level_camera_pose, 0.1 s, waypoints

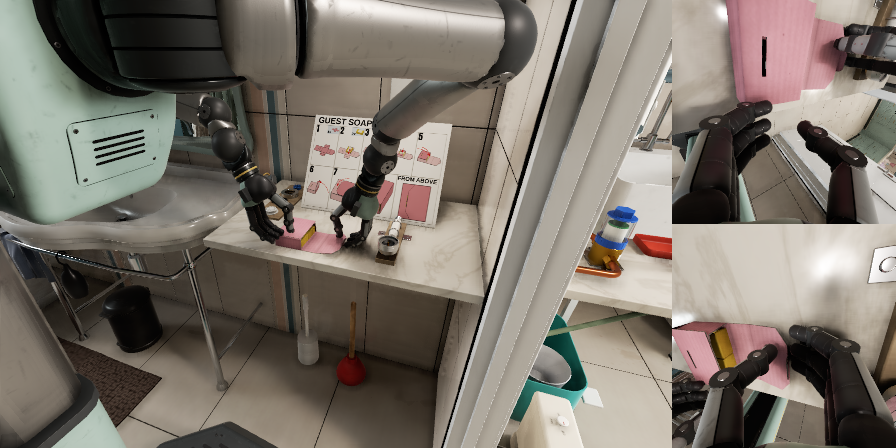R 27 443 735, -31 94 14, 89 34 -31, 13, tips 0 -16 145, 23 15 146, 0 15 147, -23 15 147. L -134 402 693, 49 84 -23, 80 -53 -27, 30, tips 0 25 145, 23 -22 146, 0 -23 146, -23 -23 147. Base. Camera 1326, 0 49 87, 100 0 0
R507611434469594514589534469013t500500500i500500500m500500500r500500500 L466601423549584477580447473030t500500500i500500500m500500500r500500500 B500500500

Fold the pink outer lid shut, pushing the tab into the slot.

R505611435469594514589534469020t500496500i500504500m500504500r500503500 L467601423549584476580446473030t500499500i500490502
